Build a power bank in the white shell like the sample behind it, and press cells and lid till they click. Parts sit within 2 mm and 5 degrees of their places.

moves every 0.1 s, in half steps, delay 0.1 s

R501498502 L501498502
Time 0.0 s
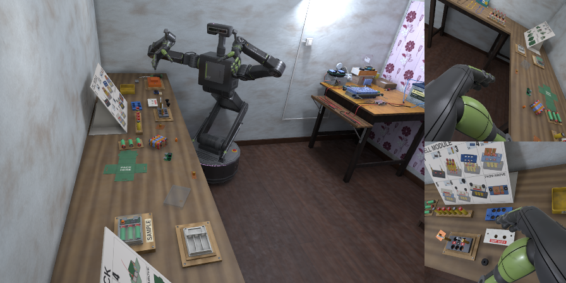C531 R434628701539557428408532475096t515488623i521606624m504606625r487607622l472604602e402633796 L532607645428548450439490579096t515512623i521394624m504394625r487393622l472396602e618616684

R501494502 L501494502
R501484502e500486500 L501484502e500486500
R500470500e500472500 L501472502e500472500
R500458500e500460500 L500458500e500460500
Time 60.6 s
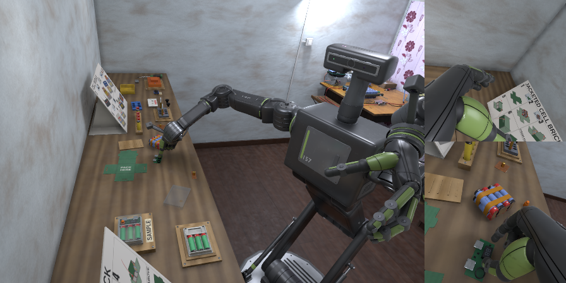C531 R457684517470595500502500600016t515525625i516568626m506543574r490540566l479539559e525616540 L564573328413548487480490597096t515512623i521394624m504394625r487393622l472396602e659582325

R503506501
R502502499t500506500i500494500
Rt500502500i500496500
Rt500505499i500493498
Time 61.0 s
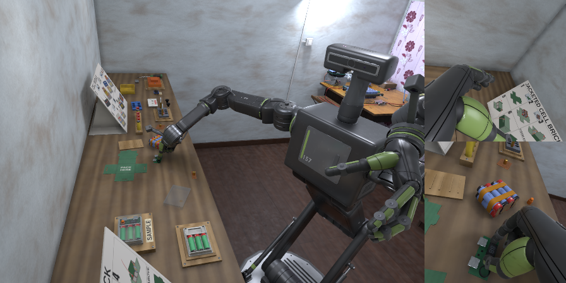C531 R457687517469595501502500600009t515529625i516564626m506543574r490540566l479539559e525616539 L565573328413548487480490597096t515512623i521394624m504394625r487393622l472396602e659582325

Rt501510497i502488496m500500497r500500498l500500498
Rt501515495i502485494r500500497l501500497
Ri502486495m500500497
Rt501516495i502485495m500500497r500500497l501501497
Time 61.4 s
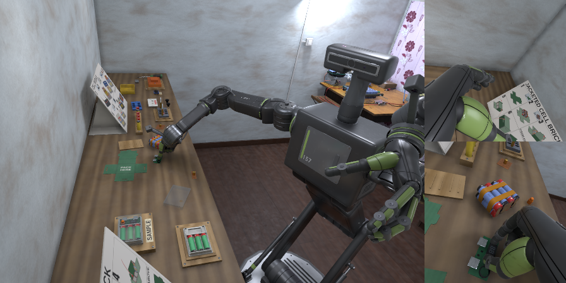C531 R457687517469595500502500600007t515530624i515562625m506543572r490540563l479539557e525616539 L564573328413548487480490597096t515512623i521394624m504394625r487393622l472396602e659582325

R503498501t501515496m500500497r500500497
Rm500500497l500500498
R503498501m500500497r500500497l500500498
hold
Rm500500497r500501497l500501498
hold
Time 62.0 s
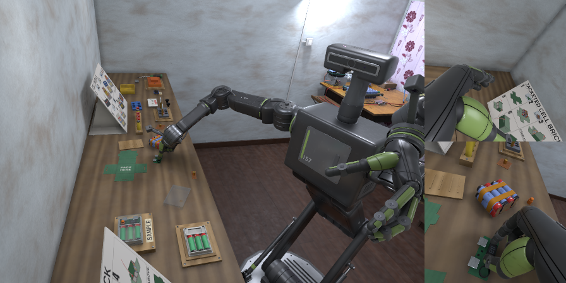C531 R457687517469595500502500600007t515530624i515562625m506543567r491540559l479540553e525616539 L564573328413548487480490597096t515512623i521394624m504394625r487393622l472396602e659582325

R502494499
R502488499m500501498r499501499l500501499
R505472490500504500500
R512456474500510500500
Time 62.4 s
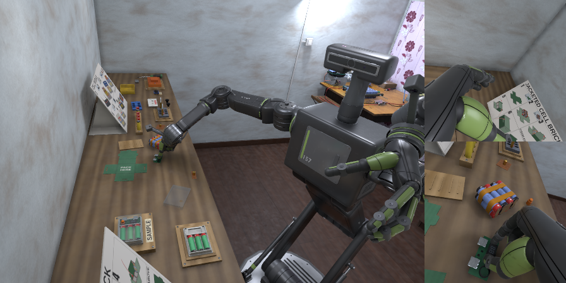C531 R457685517469595501503500600008t515530624i515562625m506544564r490541557l478541552e525616540 L564573328413548487480490597096t515512623i521394624m504394625r487393622l472396602e659582325

R524444449500518500500m500501499r500502499
R535442423500528500500
R541450410500532500500
R541464410500530500500e461490440
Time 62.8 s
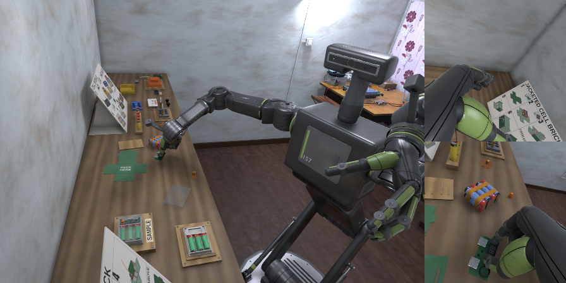C531 R463674505470595505519500598008t515530624i515562625m506545563r490543556l478542551e521615535 L565573328413548487480490597096t515512623i521394624m504394625r487393622l472396602e659582325

R541472408500528500500e457464431
R545474402500532500500e458444415 Le500500500
R549478396500534500500e463444405
R550482392500536500500e469460399
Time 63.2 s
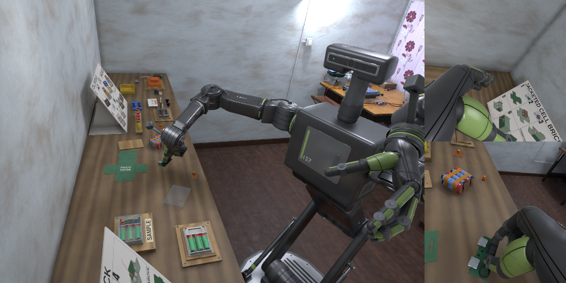C531 R472668484472595512541500591008t515530624i515562625m506545563r490543556l478542551e512609520 L564573328413548487479490597096t515512623i521394624m504394625r487393622l472396602e659582325

R551488389500536500500e477468398
R552492387500534500500e486458388
R551496389497534499500e495456382
R550498392497536499500e502482395
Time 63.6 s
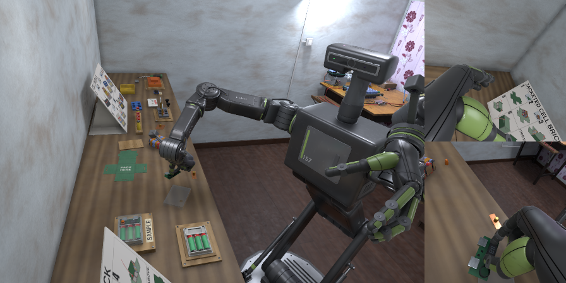C531 R483666460476595520563500578008t515530624i515562625m506545563r490543556l478542551e507600496 L564573328413548487479490597096t515512623i521394624m504394625r487393622l472396602e659581325

R551500389498536501500
R551508391498534501500
R550512394498534501500
R548516395497534499500
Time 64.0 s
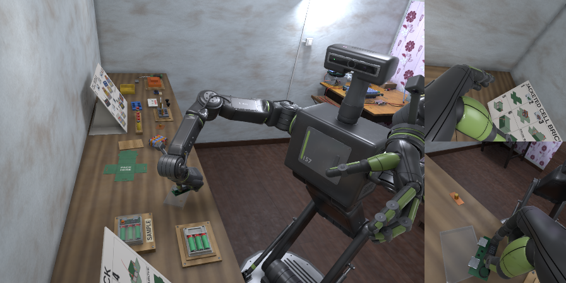C531 R494667436482595526581500558008t515530624i515562625m506545563r490543556l478542551e508599474 L565573328413548487480490597096t515512623i521394624m504394625r487393622l472396602e659582325

R548520395497534499500
R546526400498534501500
R542530407498532501500
R531526433498522501500
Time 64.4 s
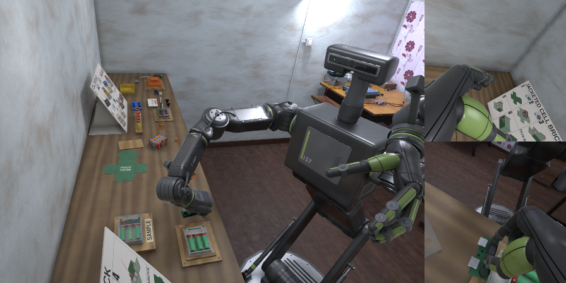C531 R504672413489595529594500535008t515530624i515562625m506545563r490543556l478542551e513607455 L565573327413548487479490597096t515512623i521394624m504394625r487393622l472396602e659582325

R518518463498514501500
R509510484
R502504495498502501500t500515495
hold
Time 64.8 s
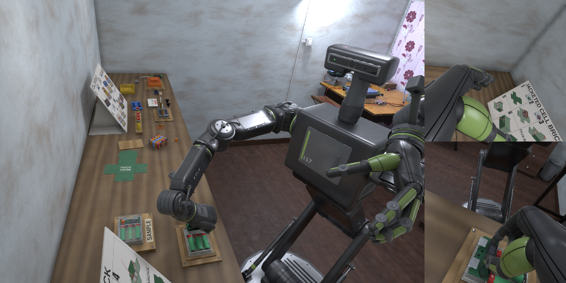C531 R508676405492595530597500526008t515530624i515562625m506545563r490543556l478542551e518613445 L565573327413548487480490597096t515512623i521394624m504394625r487393622l472396602e659582325

hold
hold
R501498504
R501500504500502500500
R500508504500506500500
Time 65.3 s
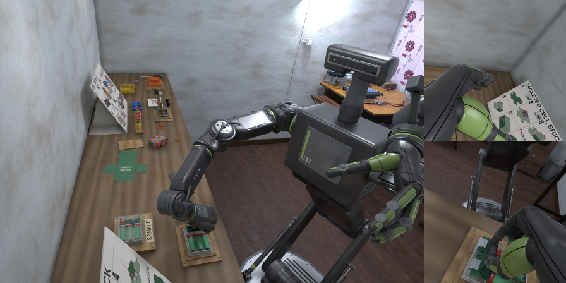C531 R508676405492595530597500526008t514531624i515562625m506545563r490543556l478542551e518613445 L565573327413548487480490597096t515512623i521394624m504394625r487393622l472396602e659582325

R498518507501510502500
R498516507
R500510504
R501506502500500500500
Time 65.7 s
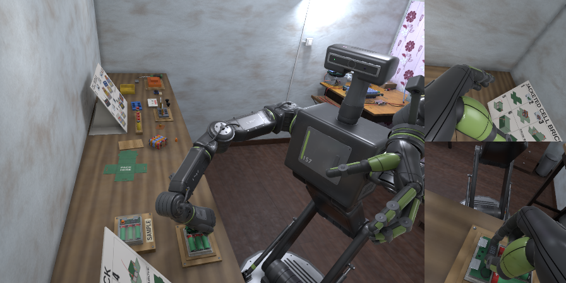C531 R508679405493595531598501521008t514531624i515562625m506545563r490543556l478542551e518615446 L565573327413548487480490597096t515512623i521394624m504394625r487393622l472396602e659582325

R503506501
R503506501
R501506502t503515496
R501504504
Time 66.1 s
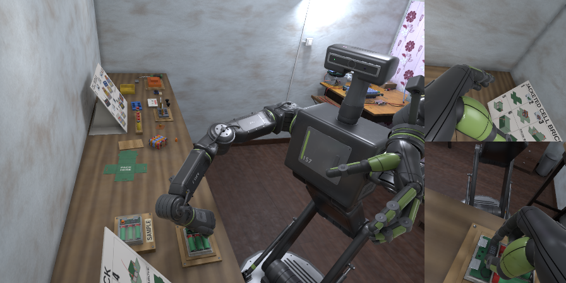C531 R508681405493595531598501521008t514530624i515562625m506545563r490543556l478542551e519616445 L565573327413548487480490597096t515512623i521394624m504394625r487393622l472396602e659582325

R501504504
hold
hold
hold
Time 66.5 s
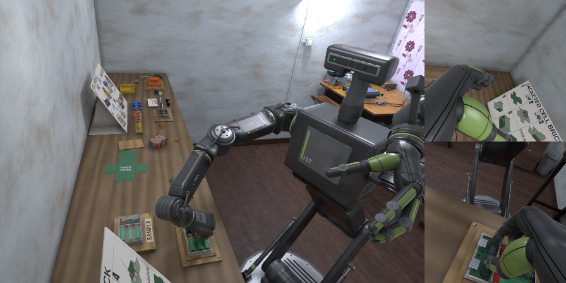C531 R508682405493595531598501521008t515530624i515562625m506545563r490543556l478542551e519617445 L565573327413548487480490597096t515512623i521394624m504394625r487393622l472396602e659582325

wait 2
R500498506
hold
R500498504
hold
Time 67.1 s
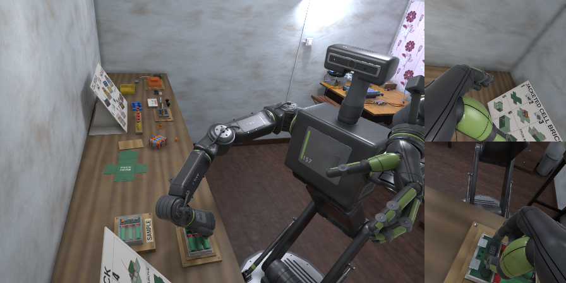C531 R508682405493595531598501521008t514530624i515562625m506545563r490543556l478542551e519617445 L565573327413548487480490597096t515512623i521394624m504394625r487393622l472396602e659582325

hold
R501500504t502512497i502489497
R501502504t501504499i501496499
R501500504t500499500i500501500
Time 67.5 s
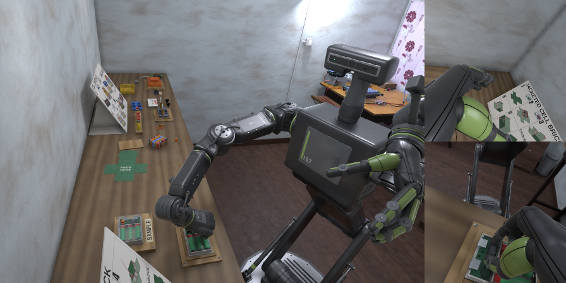C531 R508682405493595531598501521008t514530624i515562625m506545563r490543556l478542551e519617445 L565573327413548487480490597096t515512623i521394624m504394625r487393622l472396602e659582325

R501496504t500497500i499503500
R501494504t500496500i499504500
R502488506t501500500i500500499
R499476513500498500500i500499500m500499503r500499502l500499501
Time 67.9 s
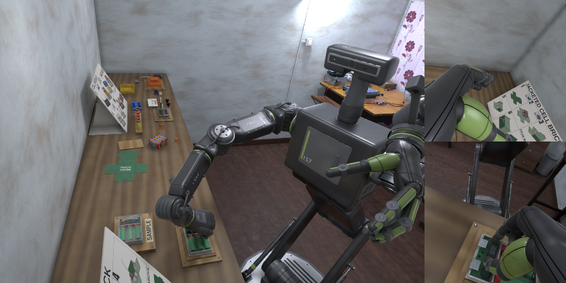C531 R508682405493595531598501521014t514527624i515566625m506545563r490543556l478542551e519617445 L565573327413548487480490597096t515512623i521394624m504394625r487393622l472396602e659582325

R495464527502496499500i500499500r500499504l501497503
R488456554504492500500m500499508r500497505l501498505e472458546
R482456579505486502500m500500505r500499506e467452566
R479464598505484502500m500500503e466454576
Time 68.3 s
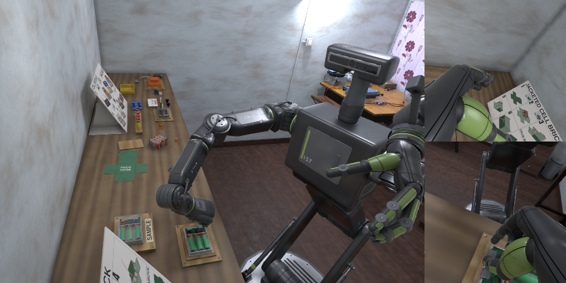C531 R506674414491594532597501526011t515528624i515565625m507544568r490541561l479539555e515611452 L565573327413548487480490597096t515512623i521394624m504394625r487393622l472396602e659581325

R478474608507482502500m500500502r500501503l500500502e470466581
R477476611509482501500r500500502
R475482610509482501500m500500502r500500502l500500502
R475486610507482502500m500500502l500500502
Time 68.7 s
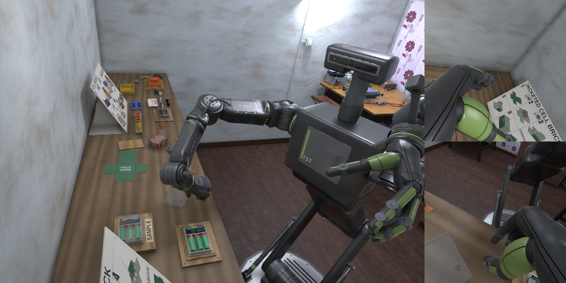C531 R501668437484592535592501539011t515528624i515565625m507544571r490541565l479539558e508602471 L565573328413548487480490597096t515512623i521394624m504394625r487393622l472396602e659581325

R477488611507482502500m500500502r500499501
R477490611508482504500m499500502
R477492611508482504500m499500502
R477496611508484504500
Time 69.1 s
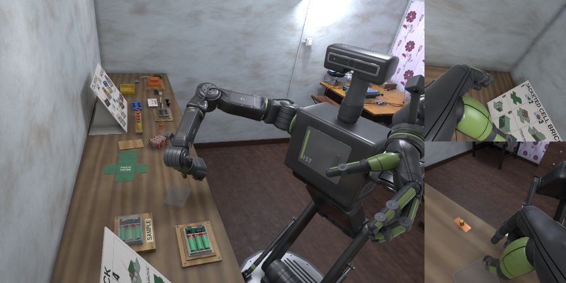C531 R495666461477590537586501551011t515528624i515565625m506543573r490540566l478539559e507598490 L565573328413548487480490597096t515512623i521394624m504394625r487393622l472396602e659582325

R475496610506484504500m500500501e514490582
R475498612506482504500
R477500611508482504500
R478502608508482504500
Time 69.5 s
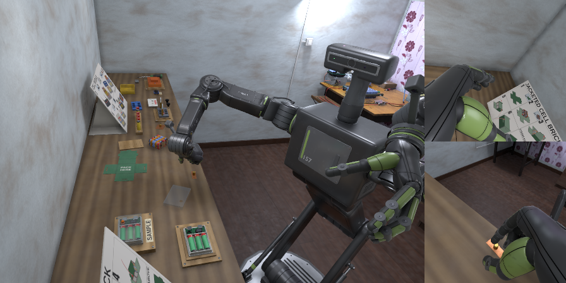C531 R489666485470588537578501563011t515528624i515565625m506543574r490540566l478539559e510596509 L565573328413548487480490597096t515512623i521394624m504394625r487393622l472396602e659581325

R478502608507482506500
R476504609507482506500
R477508611507482506500
R477510611507482506500
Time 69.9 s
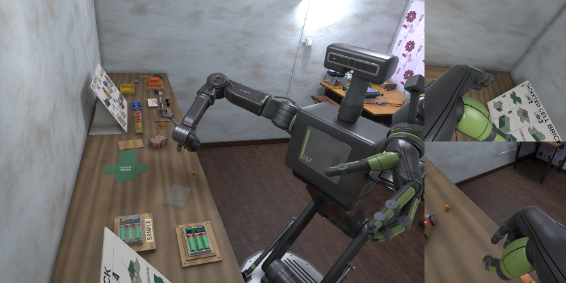C531 R483667509461585536569500573011t515528624i515565625m506543574r490540566l478539559e517600529 L565573328413548487480490597096t515512623i521394624m504394625r487393622l472396602e659581325

R478512608507482506500e560548582
R478516608507482506500e565554576
R479518610507482506500e569546566
R478522606505482507500e563532554
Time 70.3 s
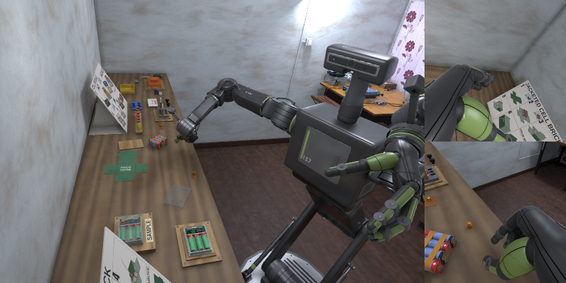C531 R478671533453582533558500582011t515528624i515565625m506543574r490540566l478539559e531609546 L564573328413548487480490597096t515512623i521394624m504394625r487393622l472396602e659582325

R479526598505484507500e554518542
R484522572505488507500e536506527
R491514544504492505500e518500515
R495506521e508498505
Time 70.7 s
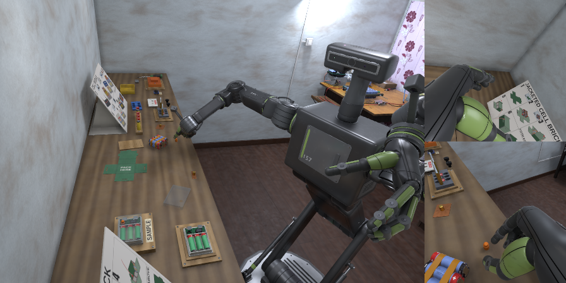C531 R474677551447579530549500587011t515528624i515565625m506543574r490540566l478539559e543614555 L565573328413548487480490597096t515512623i521394624m504394625r487393622l472396602e659581325

R498500507e501498502
hold
R500498500500500500500
hold
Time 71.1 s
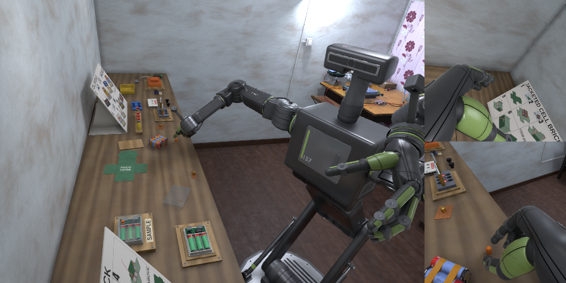C531 R473677553446579530548500588011t515528624i515565625m506543574r490540566l478539559e544613556 L565573328413548487480490597096t515512623i521394624m504394625r487393622l472396602e659582325

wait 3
R502498495
hold
R502498495
hold
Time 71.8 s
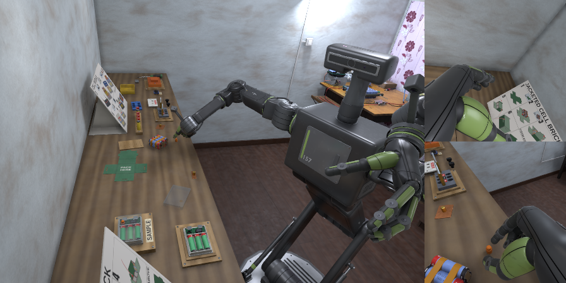C531 R473677553446579530548500588011t515528624i515565625m506543574r490540566l478539559e544613556 L565573328413548487480490597096t515512623i521394624m504394625r487393622l472396602e659582325

hold
hold
R500504513
R499514526t500501500i500499500
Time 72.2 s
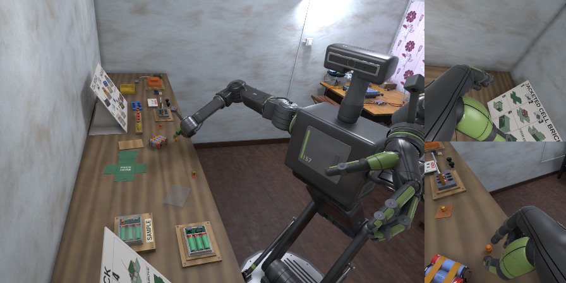C531 R473678553446579530548500588011t515528624i515565625m506543574r490540566l478539559e543613556 L565573328413548487480490597096t515512623i521394624m504394625r487393622l472396602e659582325

R498528529t501505499i501495499m500500499r500500499l501500499
R498536522t500501500i500499500m500501500r500501500l501500500
R498530511t500505499i500495499m500500499
R499516503t500499500i500501500m500500501r500500501
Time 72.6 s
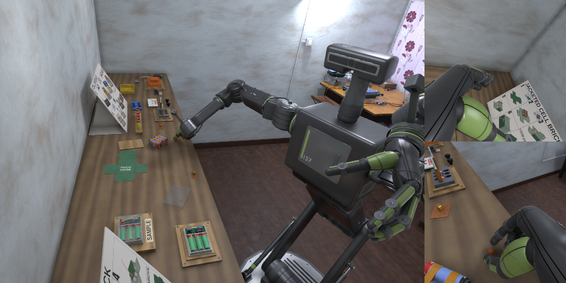C531 R473684559446579530548500588007t515531624i516563625m506544574r490540566l479539559e543613556 L565573328413548487480490597096t515512623i521394624m504394625r487393622l472396602e659582325

R502506499i500501500
hold
hold
hold
R500498496
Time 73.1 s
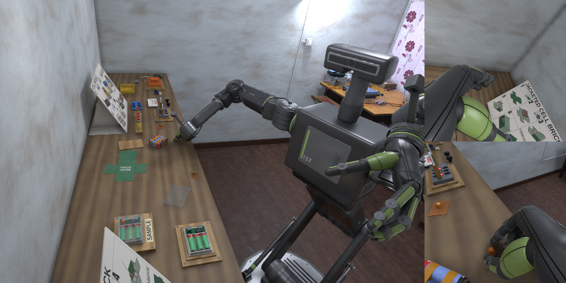C531 R473686559446579530548500588008t515530624i516563625m506543575r490540566l479539559e542613555 L565573328413548487480490597096t515512623i521394624m504394625r487393622l472396602e659582325

Rt500504500i500497500
hold
Ri500497500
R500496500t500503500i500497500
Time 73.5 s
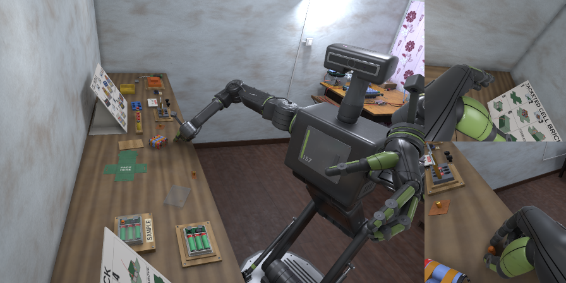C531 R472686558446579530548500588004t515533624i516561625m506543575r490540566l479539559e542613555 L565573328413548487480490597096t515512623i521394624m504394625r487393622l472396602e659582325

Ri500497500
Rt500503500i501496500
Rt500502499i500498499m500500499r500500499
Rt500503499i500497499m500500497r500500497l500500498
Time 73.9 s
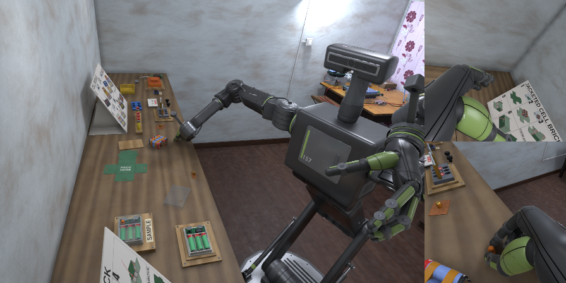C531 R472686559446579530548500588002t515534624i516559626m506543575r490540566l479539559e542613555 L565573328413548487480490597096t515512623i521394624m504394625r487393622l472396602e659582325

Rt500505499i500496499
Rm500500497r500500497l500500497
Rm500500497
Rm500500497r500501498l500501498
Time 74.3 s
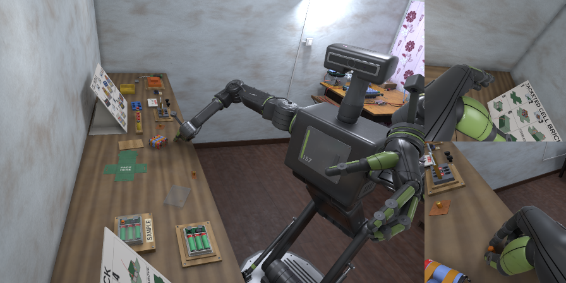C531 R472686558446579530548500588001t515535624i516558626m506544570r491540562l479539556e542613555 L565573328413548487480490597096t515512623i521394624m504394625r487393622l472396602e659582325

hold
hold
R501490497
R502482495500498500500
R506468483500490500500
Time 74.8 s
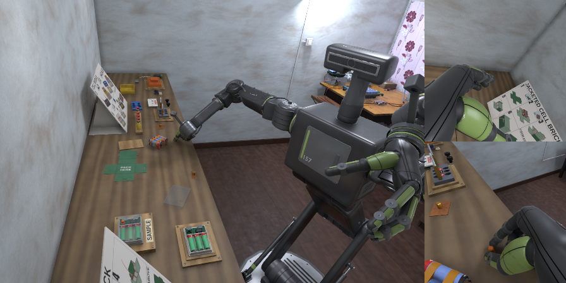C531 R472685558446579530548500588001t515535624i516558626m506544569r491541561l479540555e542613555 L565573328413548487480490597096t515512623i521394624m504394625r487393622l472396602e659582325

R510456464500482500500
R515450437500470500500
R519450414500458500500
R521458402500454500500
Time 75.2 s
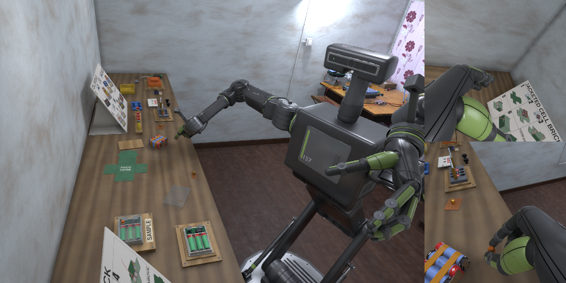C531 R474676547442579519531500595001t515535624i516558626m506544569r491541561l479540555e547613558 L565573328413548487480490597096t515512623i521394624m504394625r487393622l472396602e659582325

R523468395500452500500e512504504
R522476394500452500500e502506499
R521480394500452500500e495500498
R520482392500452500500e486500492
